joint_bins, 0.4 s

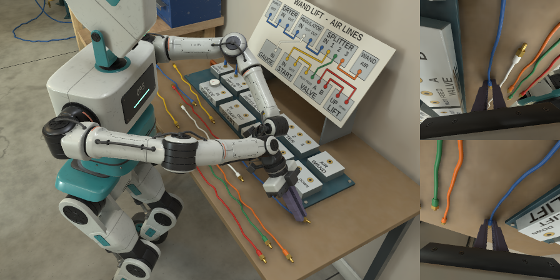R joints 94 -2 -121 58 -108 61 -90, 677 -41 818, 55 -17 -82, 30 95 0, 12. L joints 100 11 -128 69 -52 93 21, 410 160 818, -53 23 -82, -41 -91 1, 12. Torso joints 305. Base. Camera 639 -826 1783, -23 71 -67, 95 32 0

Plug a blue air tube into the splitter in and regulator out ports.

135 148 150 127 160 134 110 0 151 145 138 167 113 111 137 1 128 128 128 128
